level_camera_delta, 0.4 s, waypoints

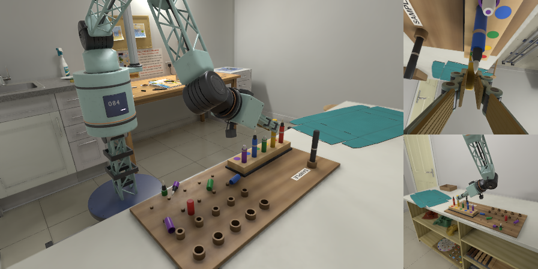R 224 309 782, 66 50 56, -65 0 76, 16. Base. Camera 440, -2 39 92, 100 5 0

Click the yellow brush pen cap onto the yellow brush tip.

R500501500500500500512 B500500500
